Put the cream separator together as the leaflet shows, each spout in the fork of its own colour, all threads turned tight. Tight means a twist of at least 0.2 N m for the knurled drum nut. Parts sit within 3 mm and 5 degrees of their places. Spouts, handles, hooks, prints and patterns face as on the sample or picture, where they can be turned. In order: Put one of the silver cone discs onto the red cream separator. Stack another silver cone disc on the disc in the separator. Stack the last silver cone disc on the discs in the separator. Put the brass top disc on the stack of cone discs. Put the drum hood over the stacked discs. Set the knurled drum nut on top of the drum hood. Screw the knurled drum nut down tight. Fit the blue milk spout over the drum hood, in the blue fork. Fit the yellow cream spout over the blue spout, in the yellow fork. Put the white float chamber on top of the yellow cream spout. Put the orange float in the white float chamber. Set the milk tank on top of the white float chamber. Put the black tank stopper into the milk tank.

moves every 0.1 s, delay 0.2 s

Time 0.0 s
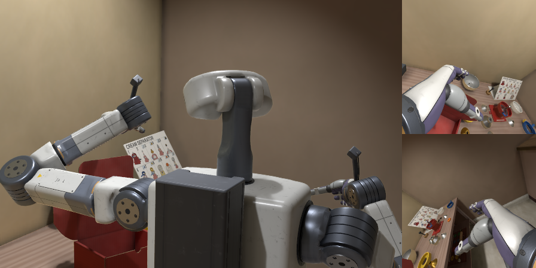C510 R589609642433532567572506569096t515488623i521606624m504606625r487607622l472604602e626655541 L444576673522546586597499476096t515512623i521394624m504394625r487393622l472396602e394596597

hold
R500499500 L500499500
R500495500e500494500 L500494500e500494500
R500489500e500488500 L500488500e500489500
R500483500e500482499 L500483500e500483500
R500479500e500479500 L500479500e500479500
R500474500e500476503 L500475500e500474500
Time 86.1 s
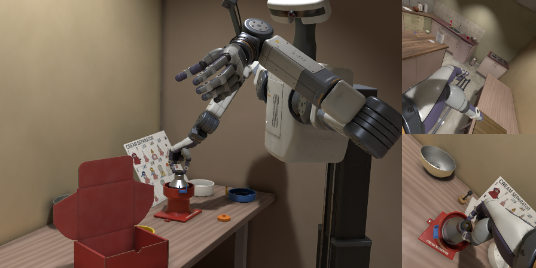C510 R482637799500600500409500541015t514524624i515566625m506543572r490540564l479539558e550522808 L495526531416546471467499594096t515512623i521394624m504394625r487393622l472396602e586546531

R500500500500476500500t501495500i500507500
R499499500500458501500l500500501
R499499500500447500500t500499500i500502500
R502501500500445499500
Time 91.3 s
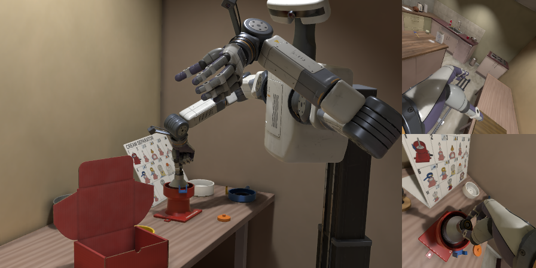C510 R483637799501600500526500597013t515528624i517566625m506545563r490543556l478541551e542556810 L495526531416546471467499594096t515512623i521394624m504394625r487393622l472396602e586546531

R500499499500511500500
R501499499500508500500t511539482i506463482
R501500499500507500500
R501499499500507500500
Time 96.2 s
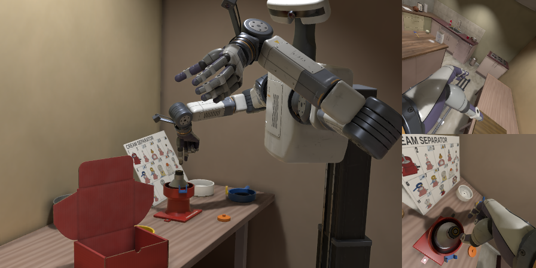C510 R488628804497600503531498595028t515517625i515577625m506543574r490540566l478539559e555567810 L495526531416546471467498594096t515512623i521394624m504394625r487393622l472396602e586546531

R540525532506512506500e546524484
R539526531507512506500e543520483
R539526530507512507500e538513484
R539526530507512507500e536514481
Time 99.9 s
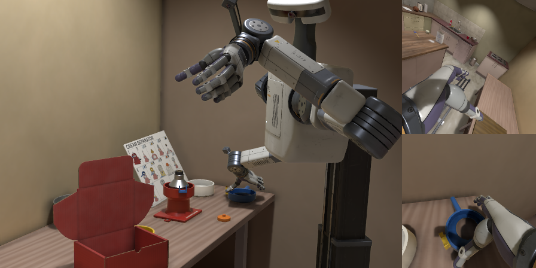C510 R549672859478587545585495552096t515467609i521627609m504628610r487628607l470622587e601602778 L495526531416546471467498594096t515512623i521394624m504394625r487393622l472396602e586546531

R500509501t500501501i500497503m500497503r500495504l501494505e496502502
R500505500t500501501i500494504m500495504r500495504l500495505e498501501
Rt500498498i500494504m500495504r500495504
R500501500t499497498i500495504m500495504r500495504l500496504
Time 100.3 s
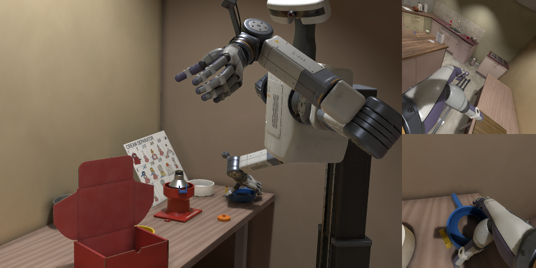C510 R549676860478586546585495552096t516470612i521622613m504624614r487623612l472615594e598604779 L495526531416546471467499594096t515512623i521394624m504394625r487393622l472396602e586546531

Ri500496503m500495503r500495504l500495504
Rt499499499i500495503m500495503r500494504
Rm500495503r500493504l500492505
Ri500499500m500496503r500493503
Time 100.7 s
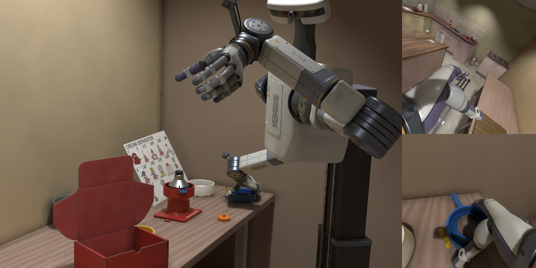C510 R549677860478586546585494552096t515468611i521616618m504617619r488616617l472609599e598604779 L495526531416546471467499594096t515512623i521394624m504394625r487393622l472396602e586546531

Rm500496503r500494503
Rt500503502i500498501m499500500r500499501l500503498
Rt500512507i500493503m500498500r500498500
Rt500520511i499488505m500495500r500499500
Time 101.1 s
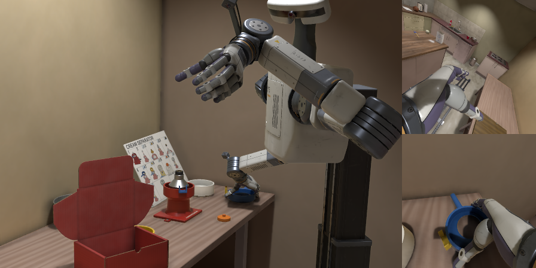C510 R549677860478586546585494552096t515467610i521615619m504613622r488609621l472602603e598604779 L495526531416546471467498594096t515512623i521394624m504394625r487393622l472396602e586546531

Rt500521510i499486505m500493501r500497501
Rt499516506i499485505m500491502r500495502
R500498500t499519506i499480506m500488504r500493502l500496502
R500491500500498501500t498518505m500488504r500493502
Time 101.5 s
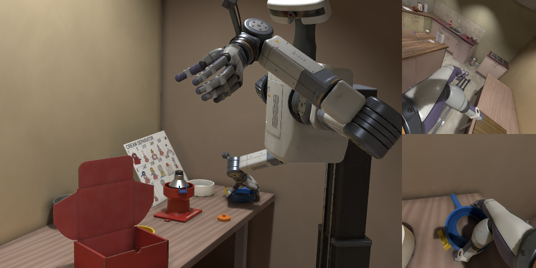C510 R549676860478586546585494552096t516479618i521612621m504611622r488608621l472606601e598604779 L495526531416546471467498594096t515512623i521394624m504394625r487393622l472396602e586546531

R501484501500495501500i499479506
R502480501500488500500t496517504m501488502
R501478500500482500500
R502477500500480500500t495515503i499478506m502487502r501492502e527483493
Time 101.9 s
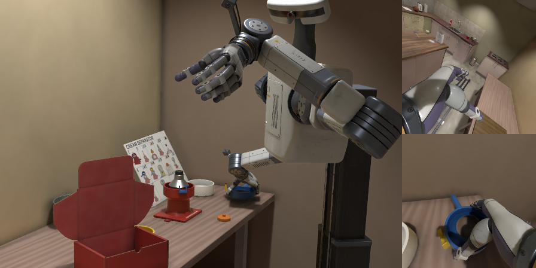C510 R549671860474586544581495559096t517480619i522612621m503611623r487607621l472602603e603600779 L495526531416546471467499594096t515512623i521394624m504394625r487393622l472396602e586546531

R501478501500480500500e524491485
R501479501500480500500t494514503r502492502e521495483
R500479500500480500500e519494484
R499479498500480500500t494513503e517493486
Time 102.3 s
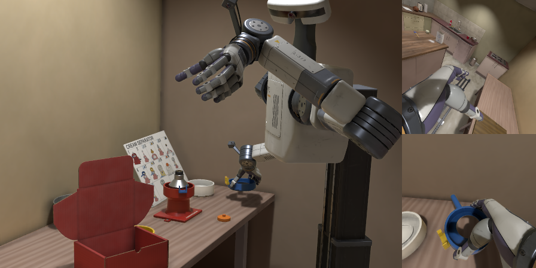C510 R549663860464586535564495577096t517480619i522612621m503611623r487607621l472602603e611596776 L495526531416546471467499594096t515512623i521394624m504394625r487393622l472396602e586546531

R497480497500480500500e515492489
R495482496501480500500e513491492
R494484495501480500500t495513503i498477506m502486503r501491502e512489495
R492486494500480500500e510486499
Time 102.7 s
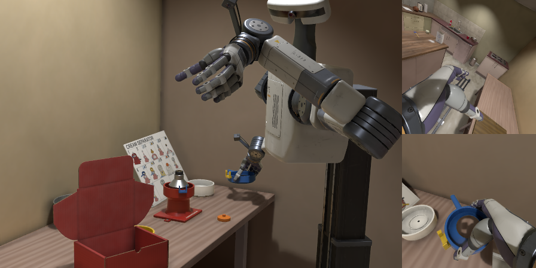C510 R548655859456587523539495592096t516480619i522612621m504611623r488608621l472602603e618593771 L495526531416546471467499594096t515512623i521394624m504394625r487393622l472396602e586546531

R491487492500480500500e509484502
R489488491500481500500e508481505
R488489490500480501500t496513503m501485502r501490503e507478509
R486489489500480500500e505481509
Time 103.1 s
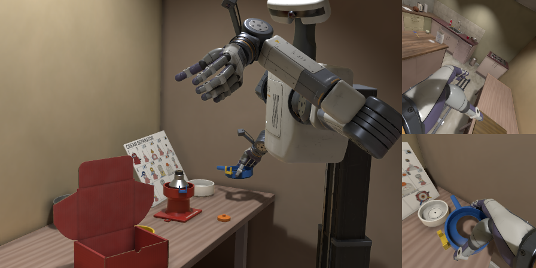C510 R543648854451587509507494600096t516480619i522612621m504611624r488608621l472602603e623585771 L495526531416546471467499594096t515512623i521394624m504394625r487393622l472396602e586546531

R486490489500480500500e502489506
R485490488500480500500i497476506m502485502r501489502e500496503
R485489489500480500500e498498504
R485490488500480500500e497499505
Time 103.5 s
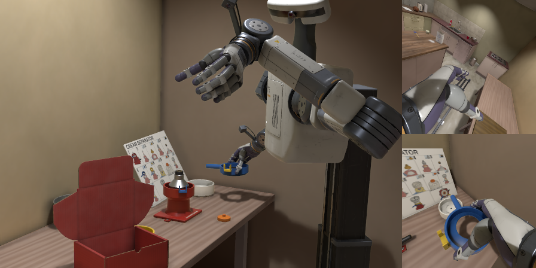C510 R538644850450586496482495598096t516480619i522611621m504611624r487607622l472602603e624580773 L495526531416546471467499594096t515512623i521394624m504394625r487393622l472396602e586546531

R485490488500479500500e495506503
R485490488500480500500e491517499
R484490488500480501500e487525497
R484490488500480500500e484526499
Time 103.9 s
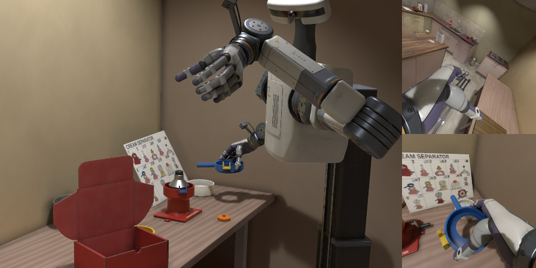C510 R532640844454587482455495589096t516479619i522611622m504610624r487607622l472602603e623581775 L495526531416546471467499594096t515512623i521394624m504394625r487393622l472396602e586546531

R485490488500480500500e481525501
R485490488500480500500e479523504
R485491488500480500500e479517507
R484491488500480500500e482507513
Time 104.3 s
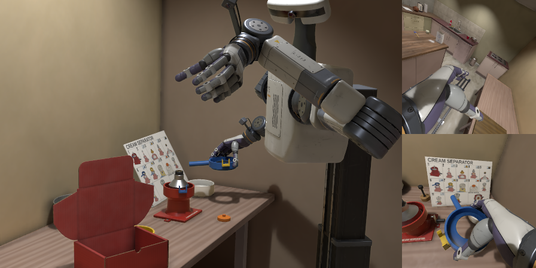C510 R526636839460586469431494572096t516479619i522611622m504610624r487607622l472602603e617591774 L495526531416546471467499594096t515512623i521394624m504394625r487393622l472396602e586546531

R483490488500480500500
R484492487500480500500
R484493487500480500500
R484494487500480500500
